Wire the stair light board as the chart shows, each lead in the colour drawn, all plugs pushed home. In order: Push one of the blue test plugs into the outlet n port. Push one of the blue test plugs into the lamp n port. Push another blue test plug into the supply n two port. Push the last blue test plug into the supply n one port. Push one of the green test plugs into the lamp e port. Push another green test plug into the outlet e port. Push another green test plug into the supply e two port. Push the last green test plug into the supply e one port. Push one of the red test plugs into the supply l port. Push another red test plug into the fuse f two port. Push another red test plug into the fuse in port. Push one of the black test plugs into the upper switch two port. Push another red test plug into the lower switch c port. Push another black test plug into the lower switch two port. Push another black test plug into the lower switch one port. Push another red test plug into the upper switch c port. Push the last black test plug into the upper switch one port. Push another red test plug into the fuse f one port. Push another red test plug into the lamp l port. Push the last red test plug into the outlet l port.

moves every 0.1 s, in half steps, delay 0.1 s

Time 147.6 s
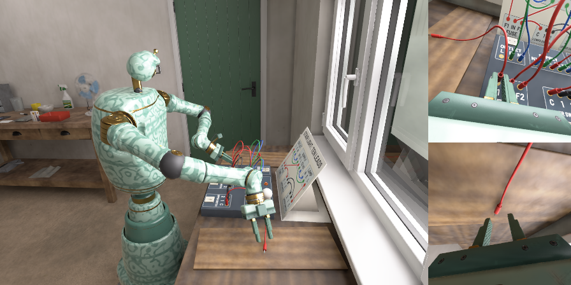C522 R533667432516584448596500529035e459593445 L514658575581557487484499401010e473605652

R498528499 L497510501
R500514500 L497508501
hold
hold
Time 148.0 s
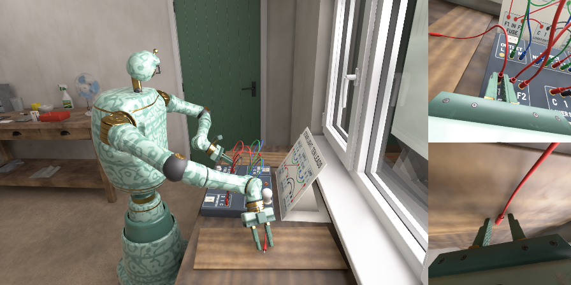C522 R532673431516582445596500528036e460597449 L513660575581557487484499401010e472606651

hold
R499502502501500498488 L500514500500500500500
R499500502501500498464 L500524500
R502498501 L497526501
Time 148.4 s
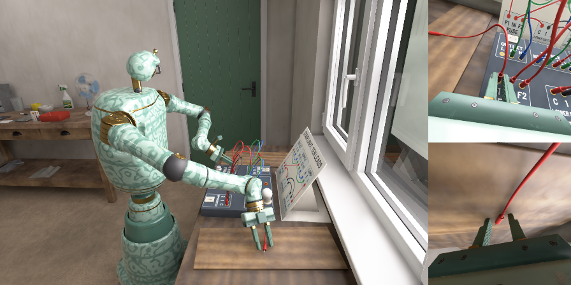C522 R532673432516582445596500528029e460597449 L514661575582556487484500401010e472607651

L497526501
hold
R500500500 L499518502
hold
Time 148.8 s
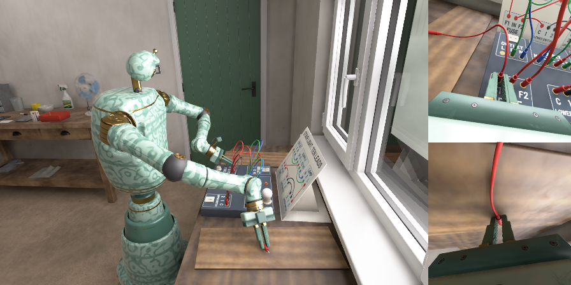C522 R532673432517582445596500528011e460597448 L513662575583555487484500401010e472608651

hold
R502500501
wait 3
R504500502
hold
hold
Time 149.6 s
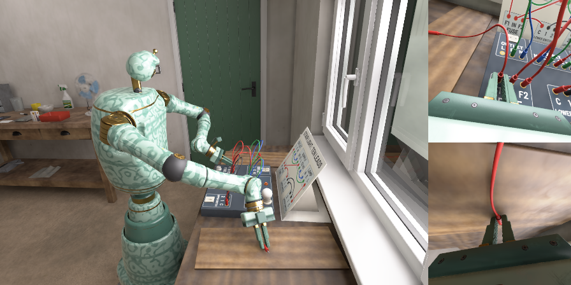C522 R533673432517582445596500528011e460597448 L513662575583554487484500401010e472608651

hold
R500472500504500502500e499476486 L499510502
R498442504512502504500 L499502502501500507510
R491414518532512508500 L499500502500500504509
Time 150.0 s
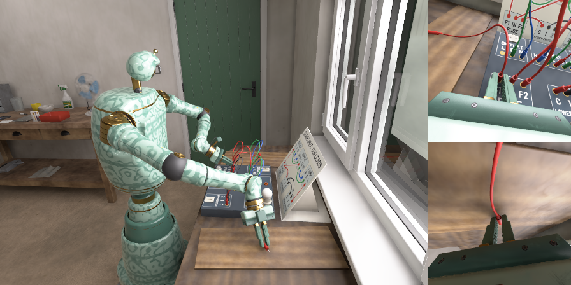C522 R533670432516583447596499528011e460595448 L513662575582555487484500401010e472608651

R485404537552526512500
R481408560567538511500
R481424581577546510500 L496494500501500503500
R481448594582546503500 L476476503501500510500
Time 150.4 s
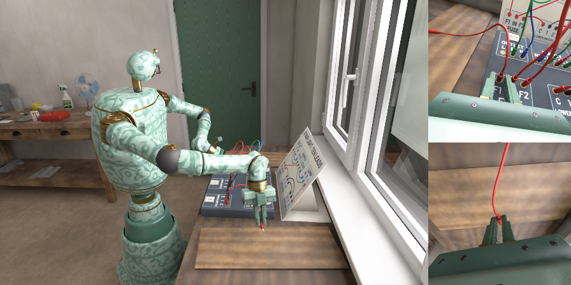C522 R529650444502599487600498503011e458584440 L513662575581557487484499401019e472607651

R479466602585544498500 L457456509500496521500
R473484617585540489500e444524447 L451442524489476537500e499470522
R474496629586534483500 L459440539475454550506e501460523
R476506628587526479500 L470448547468436551500e503458524
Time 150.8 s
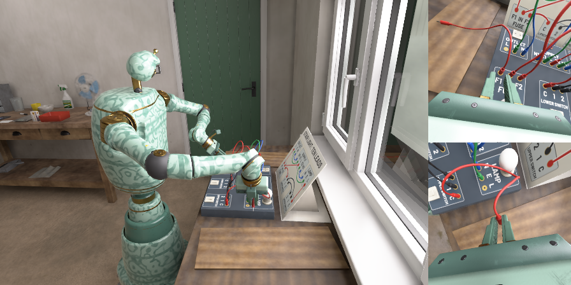C522 R525646464510593536597499477011e451586434 L506653578570571491496492400019e471604654

R483510616583520477500 L480458550464424546500
R494522579565512481500 L489466551464416537500
R504534539543506484500 L493472551465412531500
R505534516521502491500 L500480550468410521500
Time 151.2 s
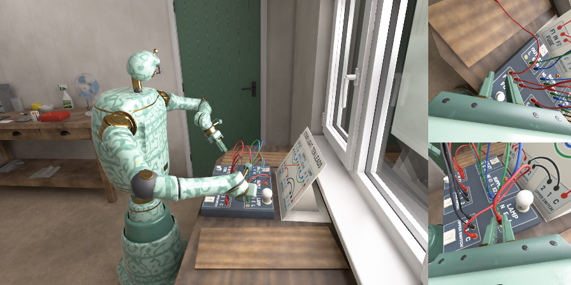C522 R523651484528560575594500465011e439603430 L502644590544590503559473424025e470594661

R502526505 L506488548470408513500
R499516502 L515494544471406503500
R498510499500500500500 L524500540472406496500
L537504533475408491500
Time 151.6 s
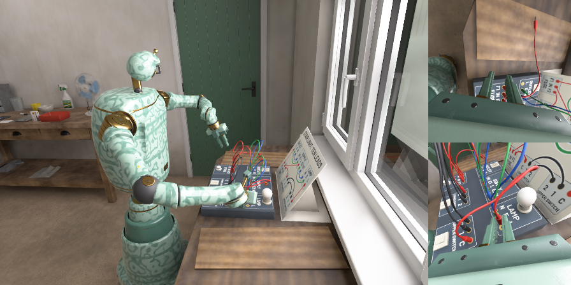C522 R524655485529557577594500465011e438606431 L504643598536593509591467475025e468590664

L545506531476406489500
R500500500 L550506529476406489500
L555506529475406487500
L557508529476408485500
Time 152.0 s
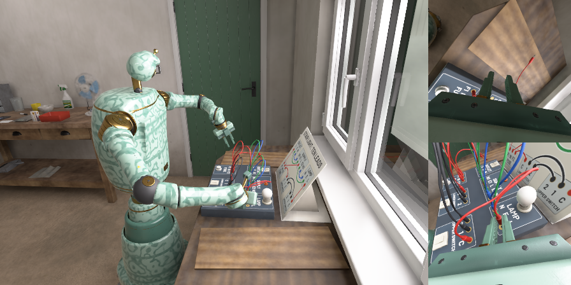C522 R524656485529557577594500465011e439606431 L514644605534593516582462543025e469590664

L558510527476408485500
L561512526477408483500
L563512527478408481500
L564512528479408480500
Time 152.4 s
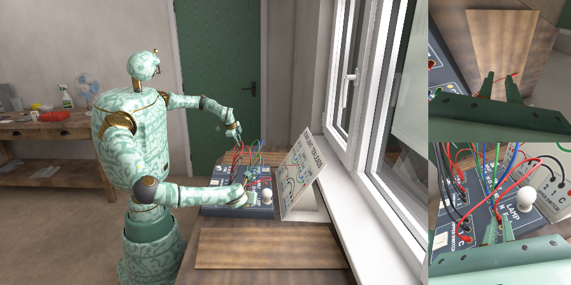C522 R524656485529557577594500465011e439606431 L527647610531592523532467589025e472591660

L565514526479408480500
L567516527482408479500
L567516527483408477500
L569518528484408475500
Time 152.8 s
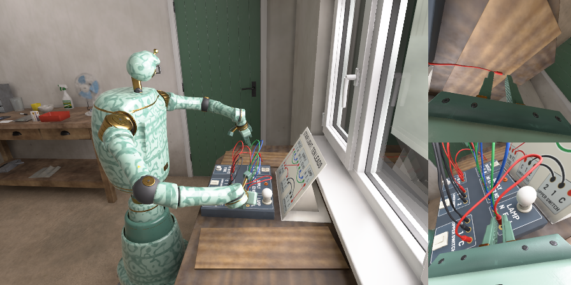C522 R524656485529557577594500465011e439606431 L541650616526592530465480592025e476592654

L568520530484412475500
L557522529488428480500
L543520525492450485500
L525518520496474491500
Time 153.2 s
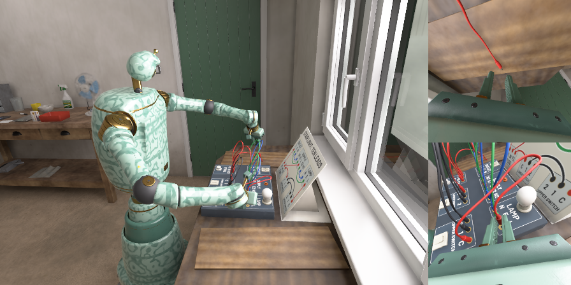C522 R524656485529557577594500465011e439606431 L554655622520592534418497558025e482595645

L512514516498492495500
L505510512
L502508505
hold
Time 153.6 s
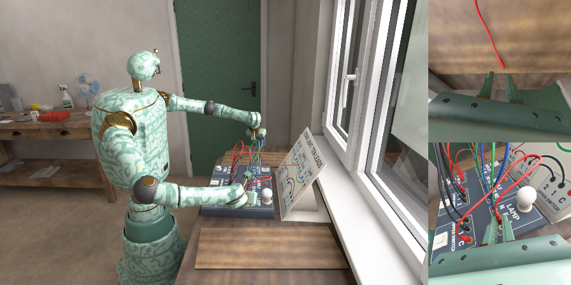C522 R524655485529557577594500465011e439606431 L556657625521592535414500552025e483596642

hold
L499498502
hold
hold
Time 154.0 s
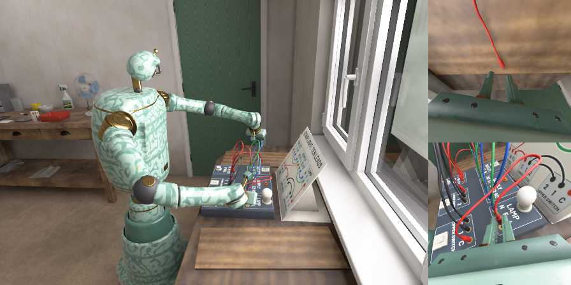C522 R524656485529557577594500465011e439606431 L556658625521591535415500552025e482596642

hold
R497498501 L498498499
R496498500
L497498501
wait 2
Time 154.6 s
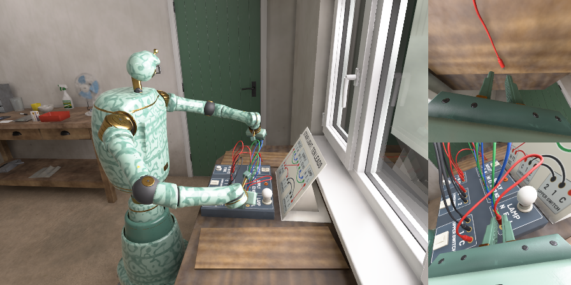C522 R523655485529557577594500465011e438606431 L556658625521591535415500552025e482596643

hold
R499506502497500501500 L507530513516500491512
R499514502496500503500 L514558525530500482500
R499520502 L511570522526500485500
R499520502 L505558512514500491500
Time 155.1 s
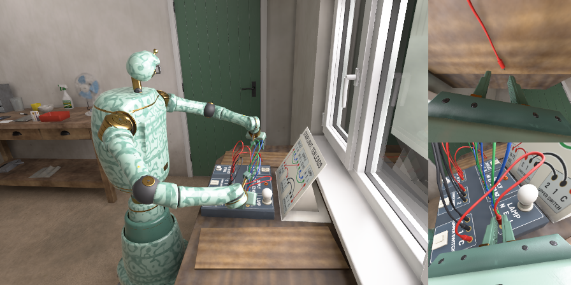C522 R523657485529558576594500465011e439606432 L558664628526586544415500552037e482599640

R497516501498500499500 L501544503505500496500
R498510499 L500528500e502506488
L498516499
hold
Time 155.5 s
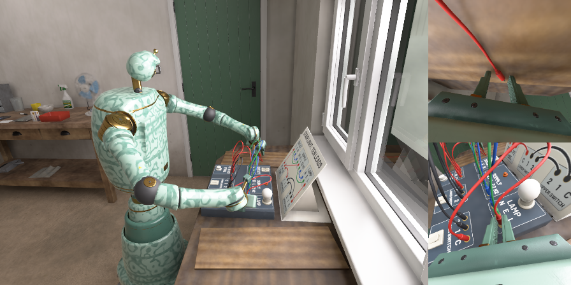C522 R523660485529558576594500465011e439608433 L558673629530582549415500552037e482603636

L500506500500500500500
hold
hold
hold
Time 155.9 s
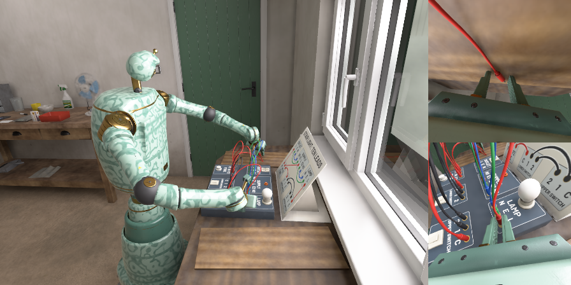C522 R523660485529558576594500465011e439608433 L558673629530582549415500552037e482603636

hold
hold
hold
hold
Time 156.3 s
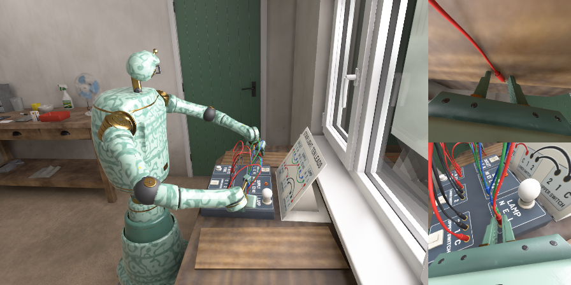C522 R523660485529558576594500465011e439608433 L558673629530582549415500552037e482603636

hold
R498516499 L500502500500500500488
R498528499 L500500500500500500463
R500526500 L500498500
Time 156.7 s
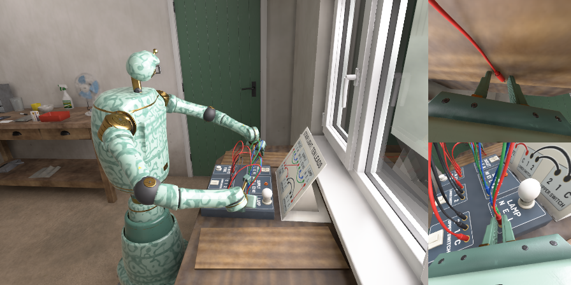C522 R523661485529558576594500465011e439608433 L558673629530582549415500552026e482603636

R499524497
hold
hold
hold
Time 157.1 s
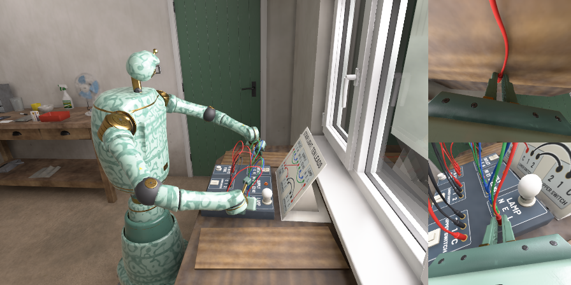C522 R523662485529557577594500465011e439609434 L558673629530582549415500552011e482603636

hold
hold
L503500499
hold
L503502499
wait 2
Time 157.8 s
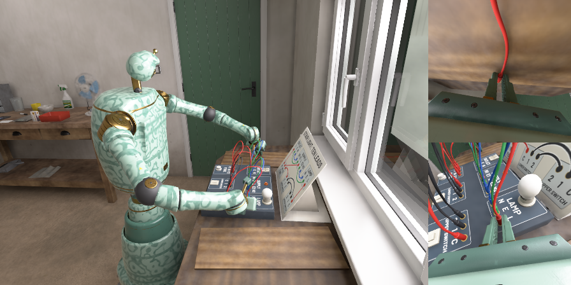C522 R523662485529557577594500465011e439609434 L558673630530582549415500552011e483603636

R498508499 L498470499495500502500
R498502499496500503510 L496438495487498507500
R498500499496500503508 L487412482471488516500
L475402457452476526500
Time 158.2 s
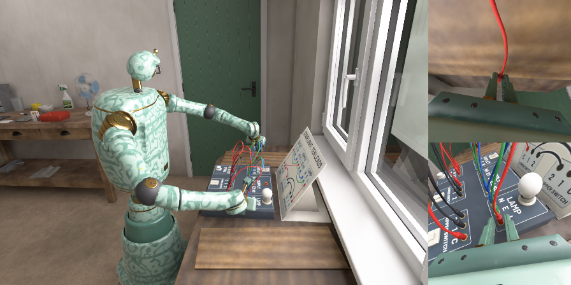C522 R523663485528558576594501465021e439609434 L558666629527586544414501551011e482601639

L467406430435464528500
R499494497 L462424407426456528500
R493480483492500502500 L459448391418454526500
R486460463484500505500 L455466380414458520500
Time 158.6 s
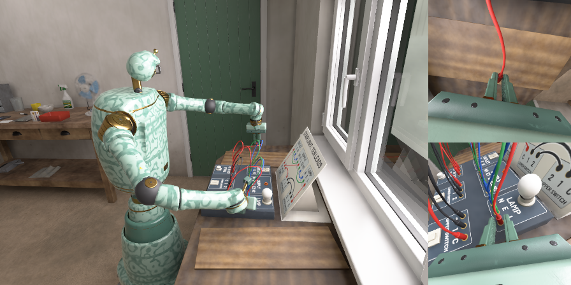C522 R523662485528559576594501465019e439609433 L551649613503600504403502525011e484593642

R474440443486500504500 L449484375415464513500
R466430429494500503500 L446496369418470508500
R462428423 L449506370418478504500
R464432424500500500540 L458510380420484500500
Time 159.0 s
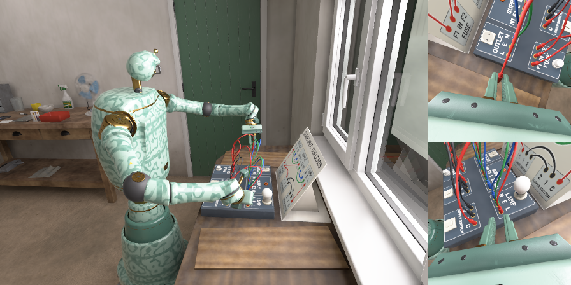C522 R518649472527566570593500464019e434600425 L541646587500586449400500500011e478599648

R469446440500498500540 L473522415433490498500
R478460456500498500531 L485534451451496498500
R487480477 L496534482471500498500
R495492493 L499528493489500499500
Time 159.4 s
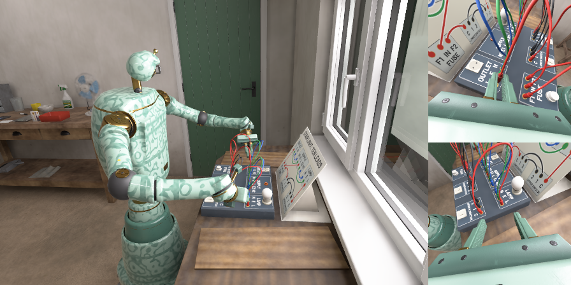C522 R512639461527566570593500464061e426593419 L536652572504557418400499495011e469614649

L498516499
L498510499
hold
hold
